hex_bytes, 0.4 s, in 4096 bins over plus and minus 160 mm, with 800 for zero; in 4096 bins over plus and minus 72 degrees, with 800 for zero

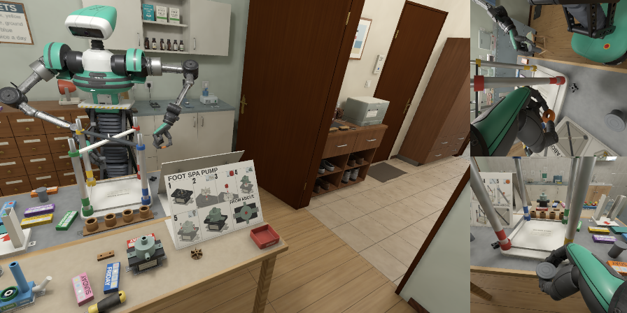R -698 675 1187, 55 82 17, 28 0 -96, 20, tips 16 27 124, 24 62 125, 5 62 125, -10 43 56, -22 42 51. L -342 566 1183, 29 84 -45, 95 -28 9, 12, tips 17 -28 107, 17 -65 108, 6 -45 63, -10 -42 56, -22 -42 51. Base. Camera 772, 4 44 90, 100 -8 0

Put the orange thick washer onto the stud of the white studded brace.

800800800800800800F2B80080080080080080080080080080080080080080080036173B6E585F7B16E1FFF800800800800800800800800800800800800800800800800800800
